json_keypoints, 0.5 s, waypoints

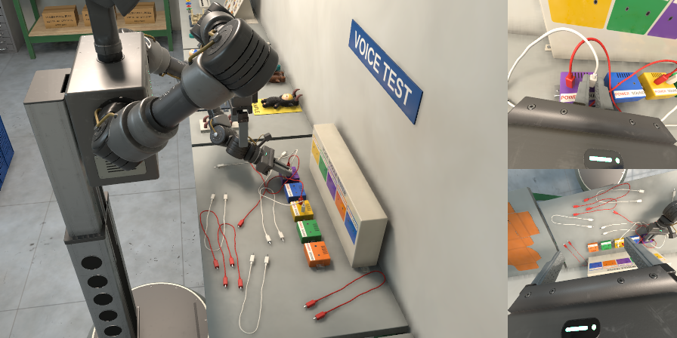R 340 -177 475, 1 0 -100, 0 100 0, 110. L 577 161 53, 85 -26 -47, -29 -96 0, 12. Base. Camera 180 -1137 1086, 16 78 -60, 98 -20 0
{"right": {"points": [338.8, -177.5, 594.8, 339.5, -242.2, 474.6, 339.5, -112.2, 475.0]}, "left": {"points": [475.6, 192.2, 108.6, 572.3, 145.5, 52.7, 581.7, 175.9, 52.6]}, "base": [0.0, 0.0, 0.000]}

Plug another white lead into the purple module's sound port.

{"right": {"points": [344.3, -176.8, 593.7, 344.5, -241.5, 473.6, 344.5, -111.5, 473.9]}, "left": {"points": [477.2, 192.8, 114.2, 573.7, 152.1, 54.8, 579.7, 171.1, 54.8]}}
